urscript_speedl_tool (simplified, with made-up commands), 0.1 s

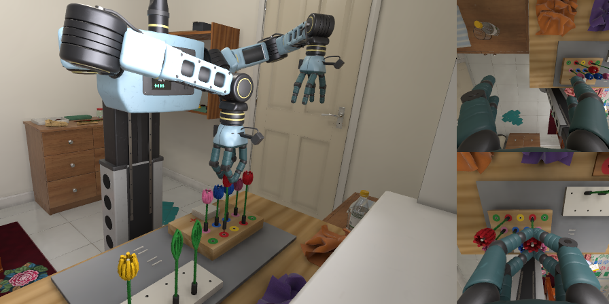R 16 249 669, 0 100 0, -64 0 -77, 0, tips 19 -5 130, 19 5 131, -19 5 130, -19 -5 131. L 265 60 918, 0 100 0, -65 0 -76, 112, tips 19 66 131, 19 -66 131, -19 -66 131, -19 66 131. Base. Camera 465, 2 27 96, 100 -7 0

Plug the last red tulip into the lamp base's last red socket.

right: speedl(in_tool([0.003, 0.005, 0.013, 0.00, 0.00, 0.00]), a=5)
right: rq_move(255)
right: set_thumb([0.000, 0.000, 0.000])
right: set_index([0.000, 0.000, 0.000])
right: set_middle([0.000, 0.000, 0.000])
right: set_ring([0.000, 0.000, 0.000])
left: speedl(in_tool([0.000, 0.000, 0.000, 0.00, 0.00, 0.00]), a=5)
left: rq_move(0)
left: set_thumb([0.000, 0.000, 0.000])
left: set_index([0.000, 0.000, 0.000])
left: set_middle([0.000, 0.000, 0.000])
left: set_ring([0.000, 0.000, 0.000])
set_base([0.000, 0.000, 0.00])
